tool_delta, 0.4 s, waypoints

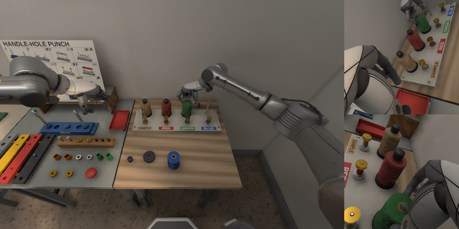R 83 552 570, -6 99 -13, -91 0 42, 30, tips 14 18 125, 16 81 124, 7 48 68, -12 47 60. L -301 426 413, 0 100 0, -71 0 -71, 24, tips 15 -23 122, 17 -79 124, 7 -47 80, -11 -43 71. Base. Head 0 48. Camera 648, 0 75 67, 100 0 0

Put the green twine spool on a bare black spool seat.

R500500501500500500508t498493507i500508505m500500500r500500500 L500500500500500500501t500501500i500500500m500500500r500500500 B500500500
